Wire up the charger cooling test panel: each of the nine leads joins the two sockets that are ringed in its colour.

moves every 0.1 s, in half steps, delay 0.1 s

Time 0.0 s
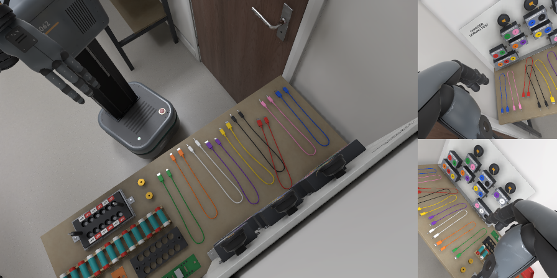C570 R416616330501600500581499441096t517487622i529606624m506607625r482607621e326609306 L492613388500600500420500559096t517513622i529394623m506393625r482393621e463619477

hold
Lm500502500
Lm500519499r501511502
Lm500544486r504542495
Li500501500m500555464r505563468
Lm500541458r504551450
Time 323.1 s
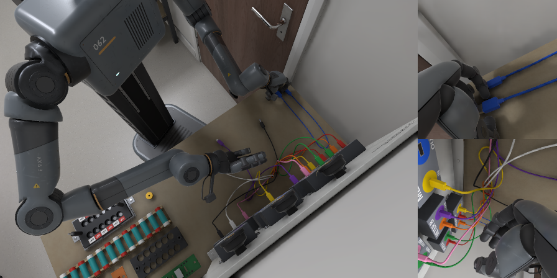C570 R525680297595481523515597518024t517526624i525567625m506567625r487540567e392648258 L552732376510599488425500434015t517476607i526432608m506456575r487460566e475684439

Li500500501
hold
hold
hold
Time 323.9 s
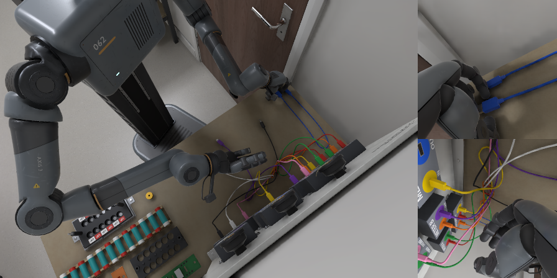C570 R525680297595481523515597518024t517526624i525567625m506567625r487540567e392648258 L552732376510599488425500434015t517476607i526432609m506456575r487460566e475684439

hold
hold
hold
Li500501500
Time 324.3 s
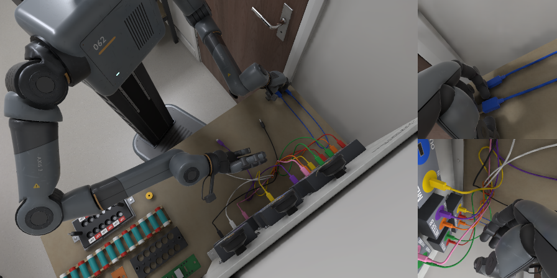C570 R525680297595481523515597518024t517526624i525567625m506567625r487540567e392648258 L552732376510599488425500434015t517476607i526432609m506456575r487460566e475684439

Lt500496500i500505500
hold
Li500505500
Lt500497501i500505500
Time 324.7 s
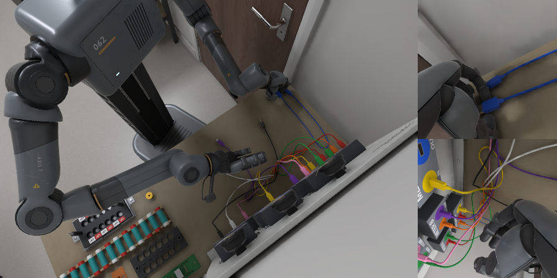C570 R525680297595481523515597518024t517526624i525567625m506567625r487540567e392648258 L552732376510599488425500433010t517473607i525436609m506456575r487460566e475684439

Li500505500
Lt500498501i500505500
Lt500497500i500505500
Lt500501499i500501499
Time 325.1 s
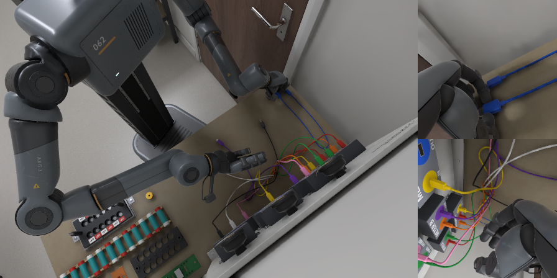C570 R525680297595481523515597518024t517526624i525567625m506567625r487540567e392648258 L552732376510599488425500434006t517471608i525441609m506456575r487460566e475684439

Lt501496498i500504497m500500498r500500499
Lt501492497i499507495m500500497r500500497
Lt501490497i499509495m500500497
Lm500500497r500500497
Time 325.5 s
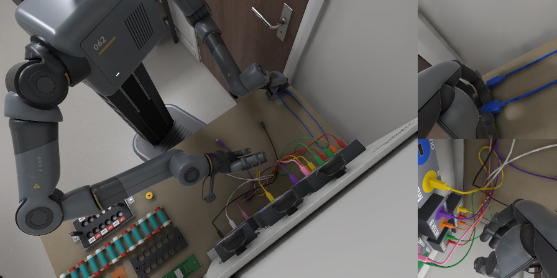C570 R525680297595481523515597518024t517526624i525567625m506567625r487540567e392648259 L552732376510599488425500434004t517470606i525443608m506456572r487460565e475684439

Lt501490497i499510495m500500497r500500497
Lm500500497r500500497
Lm500500497r500500497
hold
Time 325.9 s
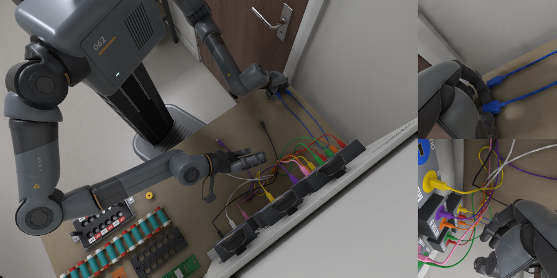C570 R525680297595481523515597518024t517526624i525567625m506567625r487540567e392648258 L552732376510599488425500434004t517469607i525443609m506456569r487460561e475684439

Lm500500497r500499497
hold
L500498500m500500497r500499498
L500490500
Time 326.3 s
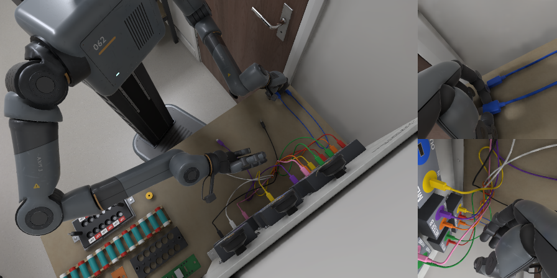C570 R525680297595481523515597518024t517526624i525567625m506567625r487540567e392648258 L552732376510599489425500433004t517469607i525443609m506456566r487459558e475684439

L500476500m500499498r500499499
L499462498t502494498i499507496
R493506501500498497500 L494454487502510503500t502496499i500505498r500499499e517494502
R486514501502494496500 L491450469506522508500
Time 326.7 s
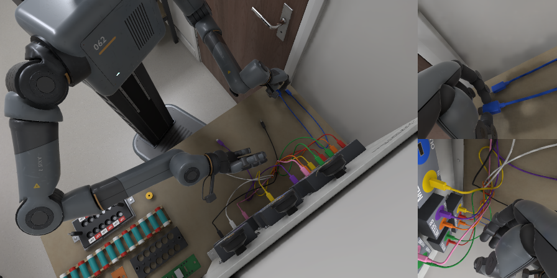C570 R525680297595480523516597518024t517526624i525567625m506567625r487540567e392648258 L551726375510599489425500434004t516469607i525443609m506455563r486458557e476684439

R467534500504488492500 L485456446511540514500i500505497
R449552500504482486500 L478464421515558519500
R439564500508480484500 L471468406517568522500
R438562498508480484500 L470472401516570523500e561486454
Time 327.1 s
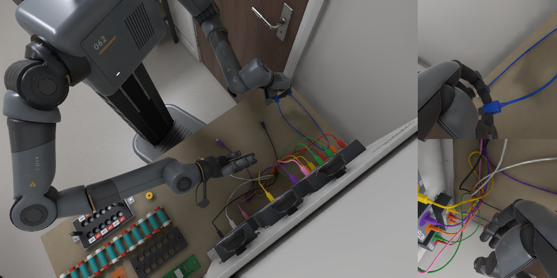C570 R517688297591473532521595523024t517526624i525567625m506567625r487540567e385650261 L547717362496600497407495464004t517470607i525443609m506455563r486457556e483682436

R452548500506484488500 L471474403516568523500t501494498i499506497e561482449
R473530501502490493500 L471474406516568523500t501493497i499507496
R490514500 L470474411513570520500t501492497i499509495
L470474417511570517500t502491497
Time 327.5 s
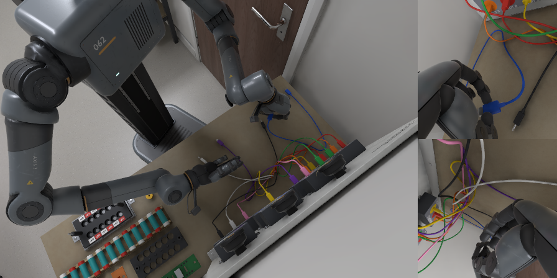C570 R508697297585465539525593528024t517526624i525567625m506567625r487540567e379653264 L540711341483597516403480514004t517469607i525443609m506455563r486457556e496678424

L469472425507570512500t502490496i499510494
L469468432501574507500
L470468440497576505500i499511494
L472468443495574507500
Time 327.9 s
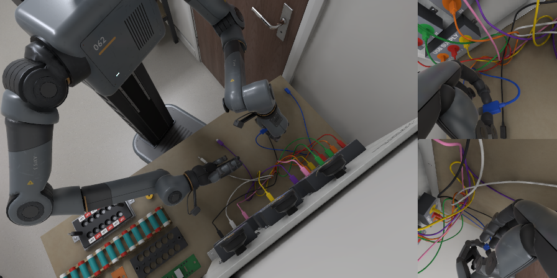C570 R508697297585465539525593528024t517526624i525567625m506567625r487540567e379653264 L533705326488595529426472561004t517469607i525443609m506455563r486457556e504674414

L472470443495574507500e531472478
L472470443495574504500
L473470447495570504500
L473472450497566505500
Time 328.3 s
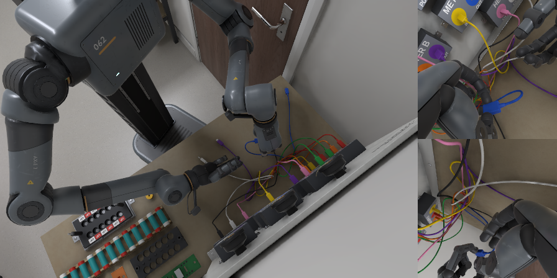C570 R508697297585465539525593528024t517526624i525567625m506567625r487540567e379653264 L527698314503596529471473592004t516469607i525443609m506455563r486457556e510668409

L479478461498550504500
L487486474497534502500
L496492488497518502500t503490496
Lt502494498i499507496
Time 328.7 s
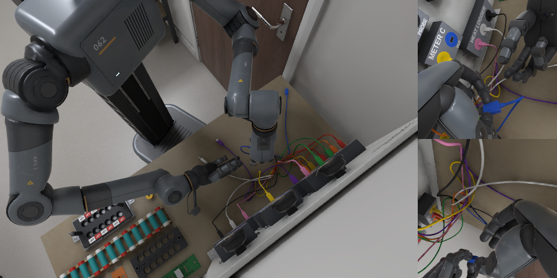C570 R508697297585465539525593528024t517526624i525567625m506567625r487540567e379653264 L523694306510596526504474596004t516469607i525443609m506455563r486457556e514663403

Lt502496499i500505497
L498500501
hold
hold
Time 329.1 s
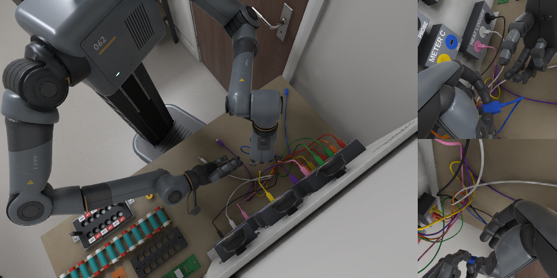C570 R508697297585465539525593528024t517526624i525567625m506567625r487540567e379653264 L523694306510596525504474597004t517470607i525443609m506455563r486457556e514663403

R505498506
R513496513
R525494521502500499500
R534492530502502499500
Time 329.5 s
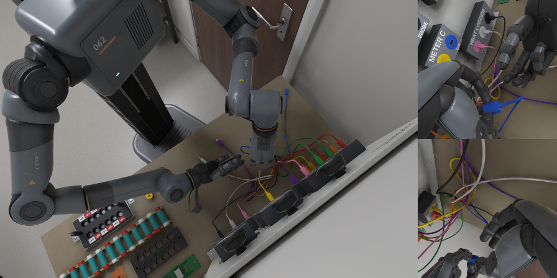C570 R510697299585465539525593528024t517526624i525567625m506567625r487540567e380654264 L523694306510596525504474597004t517470608i525443609m506455563r486457556e514663403

R535492531
R532490528 L500500500
R527490522
R521492517
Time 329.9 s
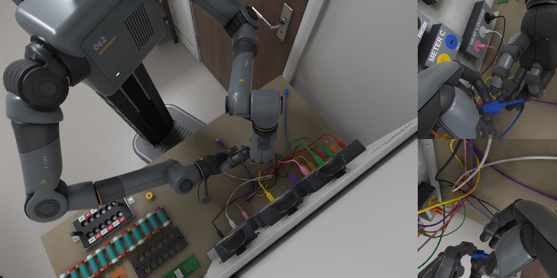C570 R517695305585464538526592528024t517526624i525567625m506567625r487540567e385658266 L523694306510596525504474597004t517470608i525443609m506455563r486457556e514663403

R513494510
R508496507
R502498503
hold
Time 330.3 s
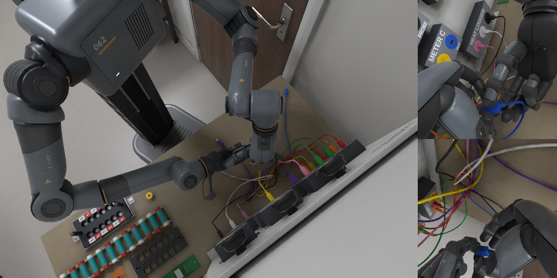C570 R520694307585464538526592528024t517526624i525567625m506567625r487540567e388659266 L523694306510596525504474597004t517470608i525443609m506455563r486457556e514663403

hold
Rt500505500i500495500m500495500
hold
Rt500505500i500495500m500495500
Rt500505500i500495500m500495500
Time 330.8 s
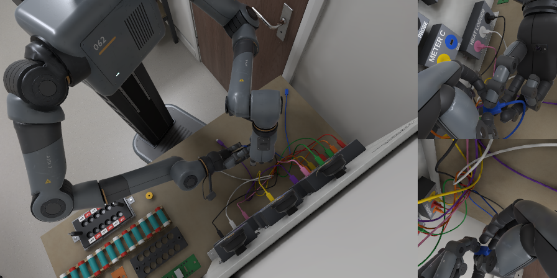C570 R520693307585464538526592528016t517530624i525563625m506563625r487540567e388659266 L523694306510596525504474597004t517470608i525443609m506455563r486457556e514663403

Rt500505500i500495500m500495500
Rt500505500i499495500m500495500
Rt500505500i499494500m500495500
Rt500500499i500496500m500499500
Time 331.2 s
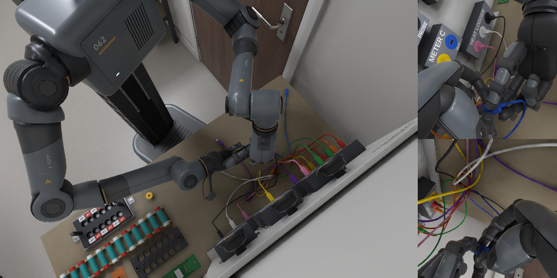C570 R520693307585464538526592528006t516535624i524558625m506558625r487540567e388659266 L523694306510596525504474597004t517470608i525443609m506455563r486457556e514663403

Rt502517494i499491497m500491496r500500499
Rt504532486i499484493m500484492r500500497
Rt506542478i498478489m500479488
Rr500500497
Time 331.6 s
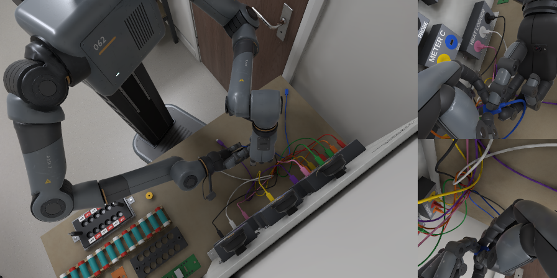C570 R520694307585464538526592528003t516536624i524555625m506556625r487540565e388659266 L523694306510596525504474597004t517470607i525443609m506455563r486457556e514663403

Rr500500497
Rr500500497
Rr500500497
hold
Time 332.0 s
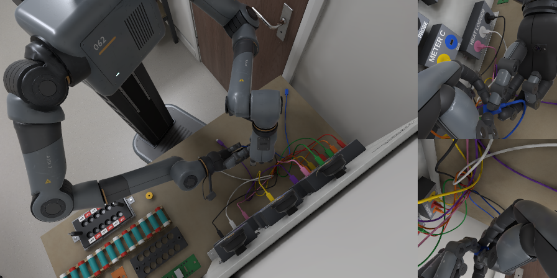C570 R520694307585464538526592528002t516537623i524555625m506556625r487541561e388659266 L523694306510596525504474597004t517470607i525443609m506455563r486457556e514663403

Rr500501497
hold
hold
Rr500501499 Lt501498499i500503498
Lt499500500i500501500
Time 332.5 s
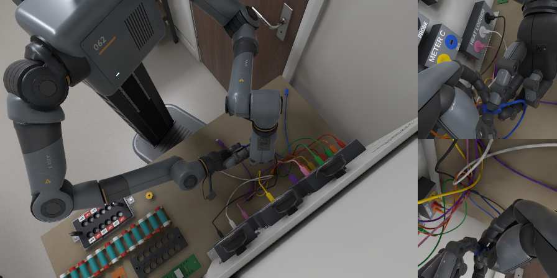C570 R520694307585464538526592528002t516537623i524555625m506556625r487542557e388659266 L523694306510596525504474597005t517470607i525443609m506455563r486457556e514663403

Lt500501500i500499500
Lt500502500i500498500
Lt500503500i500498500
Lt500503500i500497500
Lt501507500i501491499m500501504r500501504
Lt501504500m500502507r500501505
Lt500501500m500502507r500501505
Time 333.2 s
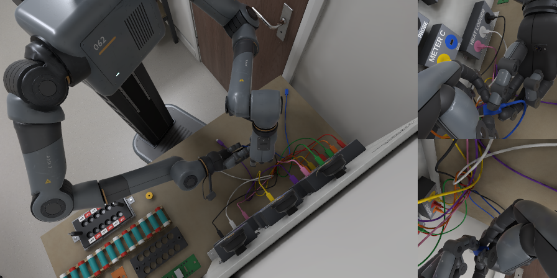C570 R520693307585464538526592528002t515537623i524555625m506556625r487542557e388659266 L523694306510596525504474597012t517475607i525438609m506455564r486458557e514663403

Li500498500m500500506r500501505
L500498500m500499505r500501505
L499496498t500499500r500501504
L498486497
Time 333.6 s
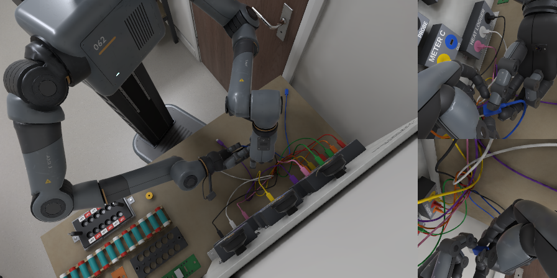C570 R520693307585464538526592528002t515537623i524555625m506556625r487542557e388659266 L523694306509596525504474597016t517476607i526432609m506457573r487459564e514663403

L497470492r500500501
L497462490r500500501
L497466490
L498478494
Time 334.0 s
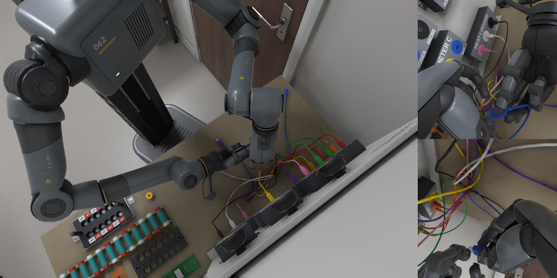C570 R520693307585464538526592528002t515537623i524555625m506556625r487542557e388659266 L523688304510596525504474597015t517476608i526432609m506456574r487460566e515661401

hold
hold
hold
hold
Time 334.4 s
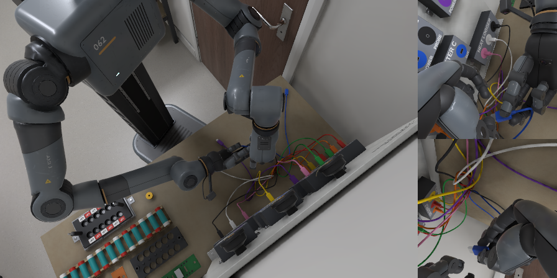C570 R520693307585464538526592528002t515537623i524555625m506556625r487542557e388659266 L523685304510596525504474597015t517475607i526432609m506456574r487460567e515660399

R496502488498508504500 L505498506499490496500
R490504472496516508500 L512498516497476492500
R483508450492530516500 L521496527491458489500
R477510432490542523500e453516524 L529492536488442484500
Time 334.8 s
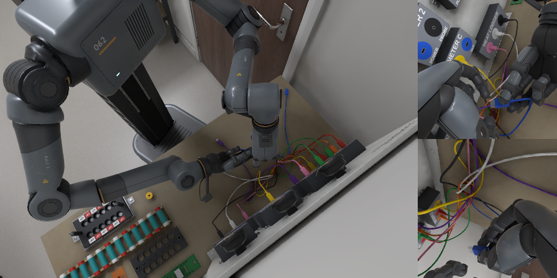C570 R518694303590469532524594524002t515537623i524555625m506556625r487542557e386660267 L525685306510596525491476597015t517475607i526432609m506456574r487460567e515661401

R477506419488548527500e458520528 L536492545487430480500
R481496415490550529500 L537494550485426478500
R489490415490548526500 L537502550487430480500
R495486420490544523500 L537510553488434482500
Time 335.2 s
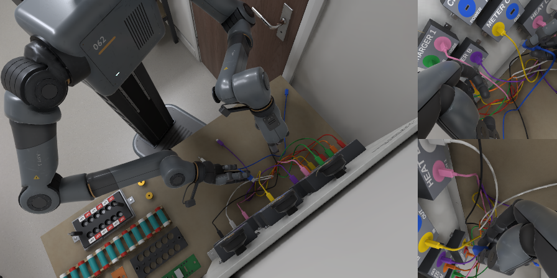C570 R514696284599490499510599510002t515537623i524555625m506556625r487542557e378662271 L532684315512597519441491581015t517475607i526432609m506456574r487460567e512666409

R505486435492532516500 L536518558489434480500
R510490451496520511500 L536520561489436480500
R509496470 L533520558489442483500
R508498484498504501500 L528518552492448486500
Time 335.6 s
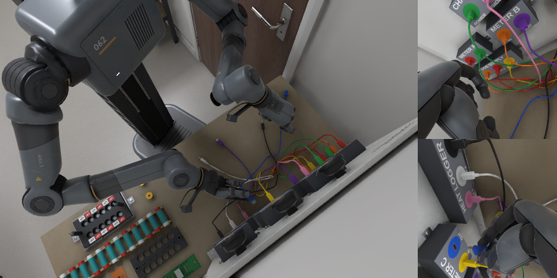C570 R515694270598500480501600505002t515537623i524555625m506556625r487542557e381662269 L540687328516597516410507544015t517475607i526432609m506456574r487460567e507671416

L520514538494462489500
R502500499 L513510523497476492500
L507504512499488496500
hold
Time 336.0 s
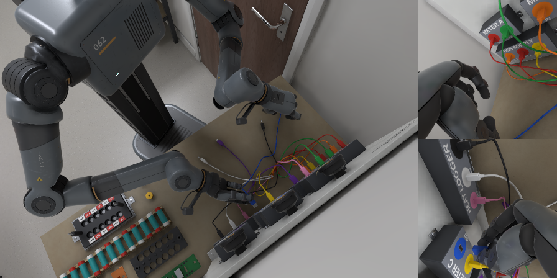C570 R516694269598500479501600504002t515537623i524555625m506556625r487542557e383662269 L545690335518597516403515519015t517475607i526432609m506456574r487460567e503674418

hold
hold
hold
R503500498501498502500
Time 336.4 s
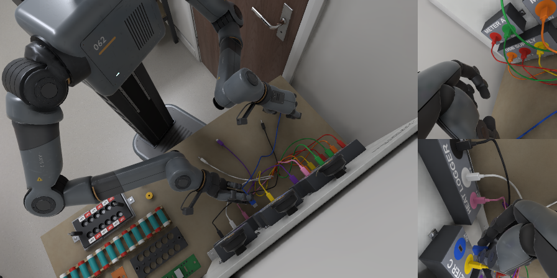C570 R516694269598500479501600504002t515537623i524555625m506556625r487542557e383662269 L545690335518597516403515519015t517475607i526432609m506456574r487460567e503674418

R505498493504498505500
R507498489504498505500
R508498488502498503500
R508498488
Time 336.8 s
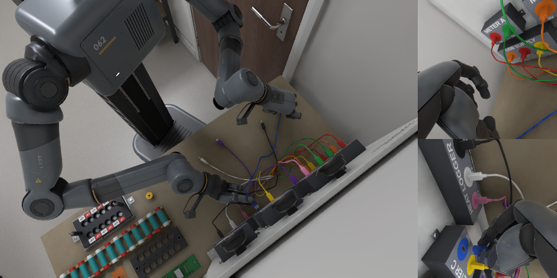C570 R517694268598503480498600506002t515537623i524555625m506556625r487542557e384660267 L545690335518597516403515519015t517475607i526432609m506456574r487460567e503674418

R508498488 L500500500
R507498487
R507498487e504498499
R507496487e504500499
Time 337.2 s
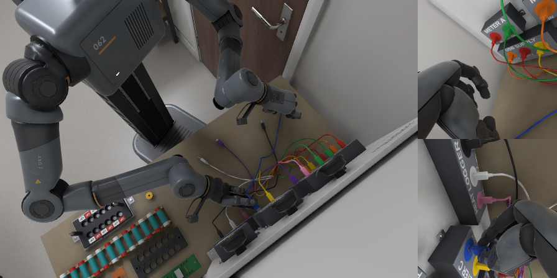C570 R518693265598503480498600507002t515537623i524555625m506556625r487542557e386658266 L545690335518597516403515519015t517475607i526432609m506456574r487460567e503674418

R508496488e506498498
Re506498498
R505498491500500500500
R505498491
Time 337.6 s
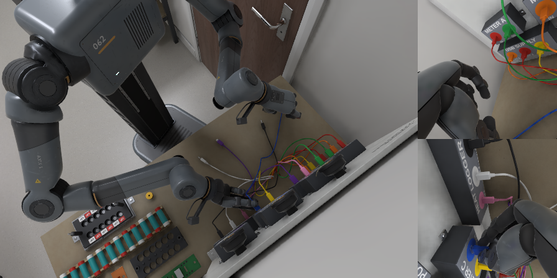C570 R519693265598504481498600507002t515537623i524555625m506556625r487542557e386658266 L544690335518597516403515519015t517475607i526432609m506456574r487460567e503674418

hold
hold
hold
hold
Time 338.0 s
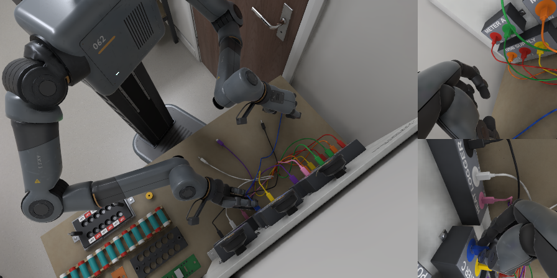C570 R519693265598504481497600507002t515537623i524555625m506556625r487542557e386658265 L544690335518597516403515519015t517475607i526432609m506456574r487460567e503674418

hold
hold
hold
hold
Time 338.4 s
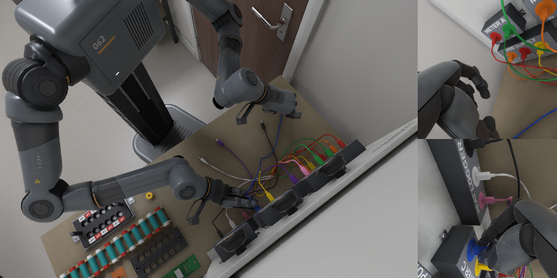C570 R519693265598504481497600507002t515537623i524555625m506556625r487542557e386658265 L544690335518597516403515519015t517475607i526432609m506456574r487460567e503674418

hold
hold
hold
hold
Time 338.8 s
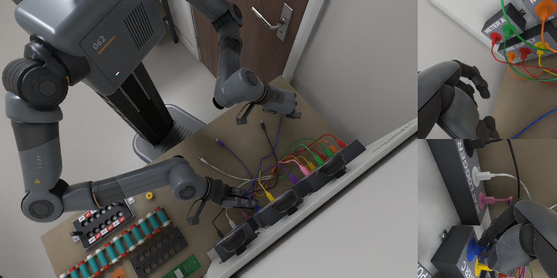C570 R519693265598504481497600507002t515537623i524555625m506556625r487542557e386658265 L544690335518597516403515519015t517475607i526432609m506456574r487460567e503674418

hold
hold
R514496482t509545473i498476487m500477486r500501499
R517492474t510548469i498473486m500475484
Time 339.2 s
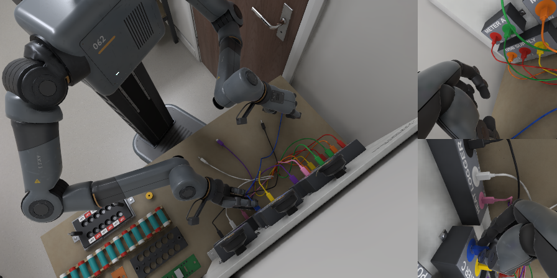C570 R519693265598504481497600507002t515537623i524555625m506556625r486542557e386658265 L544690335518597516403515519015t517475607i526432609m506456574r487460567e503674418

R519492472t510548468
R517492474t511548468
R512494483i498472485
R505498493
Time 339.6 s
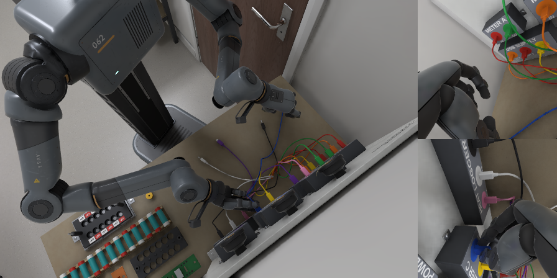C570 R519693264598504482497600508001t513539623i524556625m506557625r486543556e387657264 L544689336519597516403515519015t517475607i526432609m506456574r487460567e503674418

R501500502
R498502507
R498502507
hold
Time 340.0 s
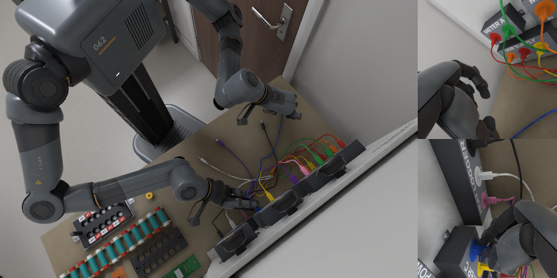C570 R519693264598504480498600507002t514538623i524556625m506557625r486543556e386658265 L545690335518597517403515519015t517475607i526432609m506456574r487460567e503674418

hold
hold
hold
hold
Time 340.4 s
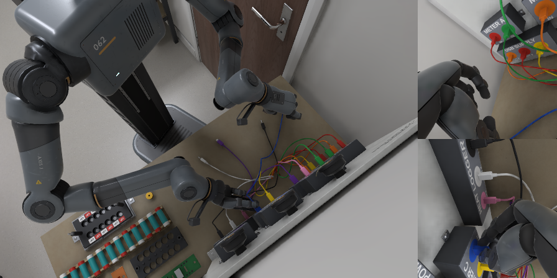C570 R519693264598504480498600507002t514538623i524556625m506557625r486543556e386658265 L545690335518597517403515519015t517475607i526432609m506456574r487460567e503674418

hold
R498500507
hold
hold
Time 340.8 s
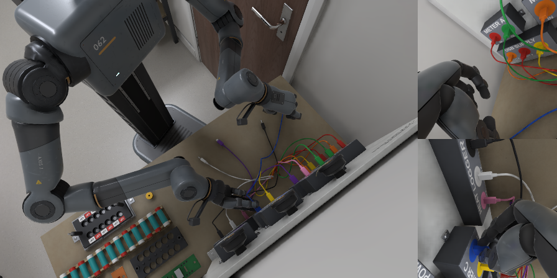C570 R519693264598504480498600507002t514538623i524556625m506557625r486543556e386658265 L545690335518597517403515519015t517475607i526432609m506456574r487460567e503674418

hold
hold
hold
hold
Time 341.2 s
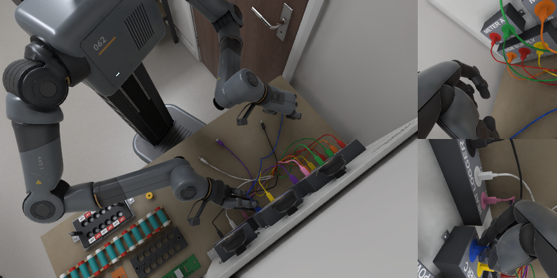C570 R519693264598504480498600507002t514538623i524556625m506557625r486543556e386658265 L545690335518597517403515519015t517475607i526432609m506456574r487460567e503674418

hold
hold
hold
hold
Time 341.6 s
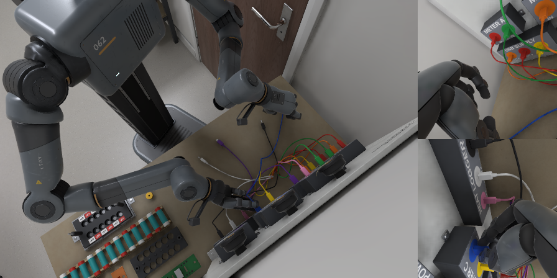C570 R519693264598504480498600507002t514538623i524556625m506557625r486543556e386658265 L545690335518597517403515519015t517475607i526432609m506456574r487460567e503674418

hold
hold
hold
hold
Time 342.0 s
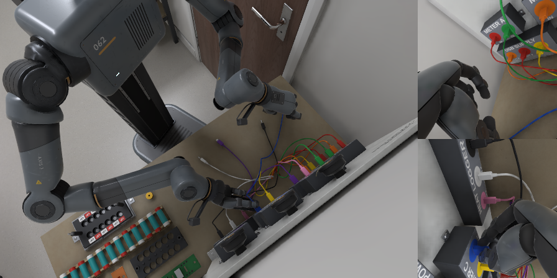C570 R519694264598504480498600507002t514538623i524556625m506557625r486543556e386658265 L545690335518597517403515519015t517475607i526432609m506456574r487460567e503674418

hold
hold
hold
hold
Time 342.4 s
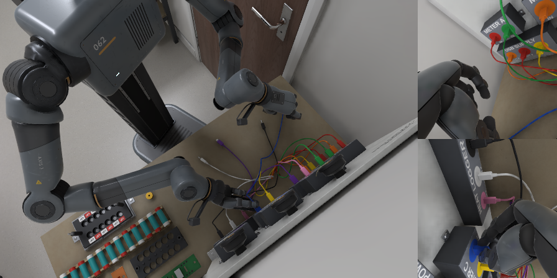C570 R519694264598504480498600507002t514538623i524556625m506557625r486543556e386658265 L545690335518597517403515519015t517475607i526432609m506456574r487460567e503674418

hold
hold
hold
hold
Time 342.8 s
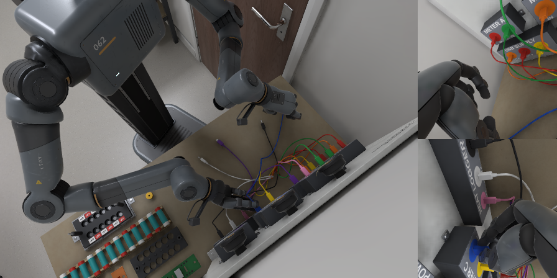C570 R519694264598504480498600507002t514538623i524556625m506557625r486543556e386658265 L545690335518597517403515519015t517475607i526432609m506456574r487460567e503674418

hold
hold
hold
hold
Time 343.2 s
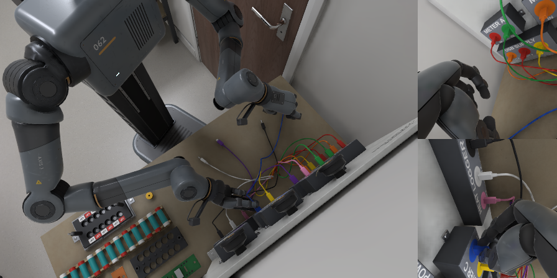C570 R519694264598504480498600507002t514538623i524556625m506557625r486543556e386658265 L545690335518597517403515519015t517475607i526432609m506456574r487460567e503674418

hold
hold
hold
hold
